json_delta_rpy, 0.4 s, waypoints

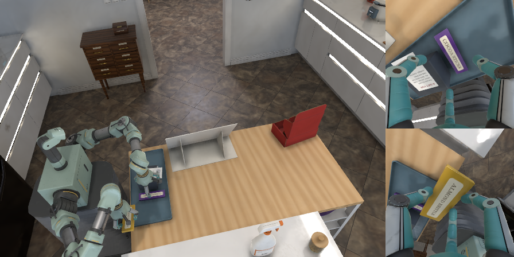R 335 -301 165, 0 0 -100, -100 -1 0, 52, tips 0 -45 147, 21 22 144, -19 19 144. L 443 -97 109, 0 11 -99, -1 -99 -11, 100, tips 0 58 147, 50 -29 147, -50 -29 147. Base. Camera 661 -933 1370, 5 69 -72, 99 -15 -8

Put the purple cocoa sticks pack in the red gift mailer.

{"right": {"position": {"x": 0.0, "y": 0.1, "z": 0.3}, "grip": 0.26, "thumb": {"thumb_x": 0.0, "thumb_y": 22.1, "thumb_z": -5.0}, "index": {"index_x": -5.1, "index_y": -15.9, "index_z": -4.0}, "middle": {"middle_x": 3.0, "middle_y": -12.0, "middle_z": -3.0}}, "left": {"position": {"x": -0.7, "y": -2.5, "z": -82.9}, "rotation": {"roll": -0.5, "pitch": 0.3, "yaw": -1.4}, "thumb": {"thumb_x": 0.0, "thumb_y": 0.2, "thumb_z": 0.0}, "index": {"index_x": 0.4, "index_y": -0.1, "index_z": 0.0}, "middle": {"middle_x": -0.3, "middle_y": -0.1, "middle_z": 0.0}}, "base": {"forward": 0.0, "left": -0.1, "turn_left": 0.0}}
